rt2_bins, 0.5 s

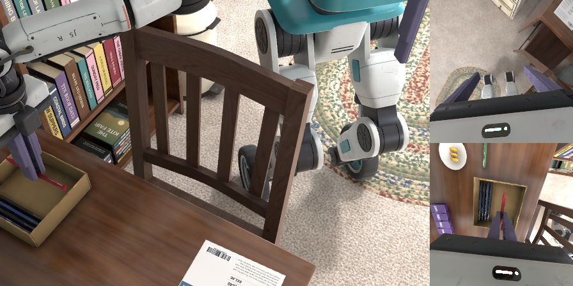R 350 -757 79, 3 -3 -100, -71 70 -5, 8. L 434 -77 273, 0 0 -100, 0 -100 0, 128. Camera 961 -578 802, -62 15 -77, 25 97 -1

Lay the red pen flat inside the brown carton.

0 123 123 123 127 128 126 254 128 128 128 128 128 128 0
